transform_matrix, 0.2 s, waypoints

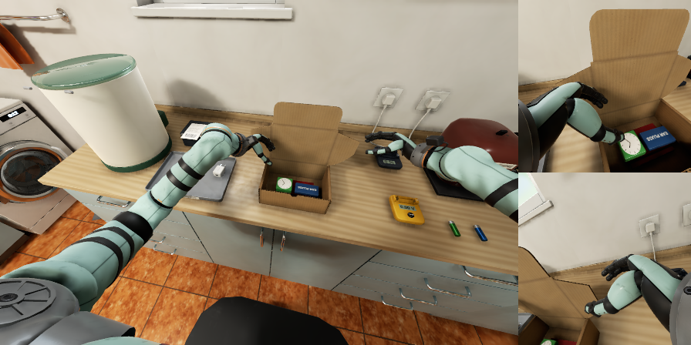R 620 -204 200, 12 91 -41, 99 -13 0, 55, tips 13 6 105, 18 74 106, 4 73 105. L 555 88 162, 9 -67 -74, -99 -10 -3, 56, tips 13 -5 105, 17 -73 106, 4 -73 105. Base. Head 13 43. Camera 110 18 568, 66 16 -74, 22 -97 -2
right matrix: 0.054 0.992 0.116 0.620 0.402 -0.128 0.907 -0.204 0.914 -0.003 -0.405 0.200; gripper: 0.055; thumb: 0.013 0.006 0.105; index: 0.018 0.074 0.106; middle: 0.004 0.073 0.105
left matrix: 0.051 -0.995 0.088 0.555 -0.738 -0.096 -0.667 0.088 0.672 -0.031 -0.739 0.162; gripper: 0.056; thumb: 0.013 -0.005 0.105; index: 0.017 -0.073 0.106; middle: 0.004 -0.073 0.105
base: 0.000 0.000 0.000
head: 0.225 0.758

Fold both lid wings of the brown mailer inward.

right matrix: 0.055 0.992 0.116 0.620 0.401 -0.128 0.907 -0.205 0.914 -0.003 -0.405 0.200; thumb: 0.013 0.005 0.105; index: 0.018 0.073 0.106
left matrix: 0.056 -0.993 0.106 0.557 -0.649 -0.118 -0.751 0.138 0.758 -0.027 -0.651 0.171
